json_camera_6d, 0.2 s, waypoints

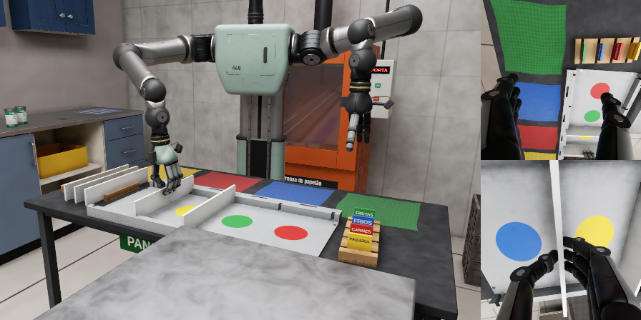R -239 92 1224, 9 97 21, 90 2 -44, 1, tips 0 -11 144, 23 9 146, 0 9 146, -23 8 146. L 343 -55 1125, -2 97 24, -46 21 -87, 126, tips 0 76 145, 23 -74 147, 0 -74 147, -23 -74 147. Base. Camera 460, 1 -97 -25
{"right": {"position": [-0.239, 0.092, 1.224], "rotation": [0.434, -0.228, 0.872, 0.897, 0.017, -0.442], "gripper": 0.001, "thumb": [0.000, -0.011, 0.144], "index": [0.023, 0.009, 0.146], "middle": [0.000, 0.009, 0.146], "ring": [-0.023, 0.008, 0.146]}, "left": {"position": [0.343, -0.055, 1.125], "rotation": [0.890, 0.127, -0.438, -0.455, 0.210, -0.865], "gripper": 0.126, "thumb": [0.000, 0.076, 0.145], "index": [0.023, -0.074, 0.147], "middle": [0.000, -0.074, 0.147], "ring": [-0.023, -0.074, 0.147]}, "base": [0.000, 0.000, 0.000]}

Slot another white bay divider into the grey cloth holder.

{"right": {"position": [-0.239, 0.098, 1.225], "rotation": [0.434, -0.229, 0.872, 0.897, 0.017, -0.442], "gripper": 0.000, "thumb": [0.000, 0.017, 0.128], "index": [0.023, -0.008, 0.138], "middle": [0.000, -0.011, 0.136], "ring": [-0.023, -0.012, 0.136]}, "left": {"position": [0.343, -0.055, 1.125], "rotation": [0.890, 0.125, -0.438, -0.455, 0.210, -0.865], "gripper": 0.126, "thumb": [0.000, 0.076, 0.145], "index": [0.023, -0.074, 0.147], "middle": [0.000, -0.074, 0.147], "ring": [-0.023, -0.074, 0.147]}, "base": [0.000, 0.000, 0.000]}
